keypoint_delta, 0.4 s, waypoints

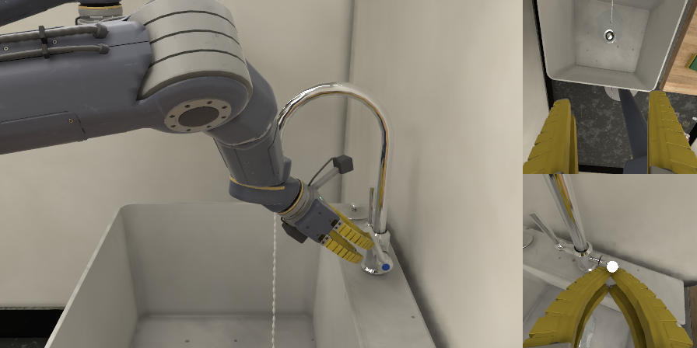R 171 482 790, 73 65 21, 27 0 -96, 0. L -239 270 838, 0 100 0, 25 0 -97, 110. Camera 562, 0 40 92, 100 0 0

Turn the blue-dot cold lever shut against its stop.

R527489501501499500501499500 L500500500
